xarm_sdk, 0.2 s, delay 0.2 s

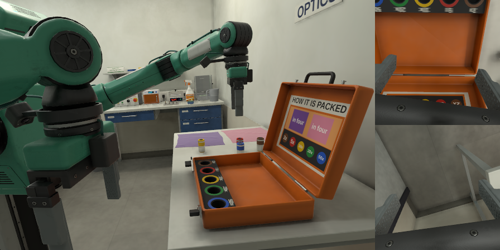R 451 -342 185, 0 0 -100, 0 100 0, 110. L 690 70 255, 0 0 -100, 0 100 0, 110. Base. Camera 622 -571 360, -13 96 -23, 99 12 -7
right.set_servo_cartesian([450.7, -341.7, 184.7, 179.9, -0.1, 180.0])
right.set_gripper_position(850)
left.set_servo_cartesian([689.6, 70.2, 254.6, 180.0, -0.1, -180.0])
left.set_gripper_position(850)
base.move(0.0, 0.0, 0.0)

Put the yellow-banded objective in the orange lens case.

right.set_servo_cartesian([451.2, -341.4, 184.6, 179.9, -0.1, 180.0])
left.set_servo_cartesian([665.8, 77.3, 254.7, 179.2, 2.3, -177.0])
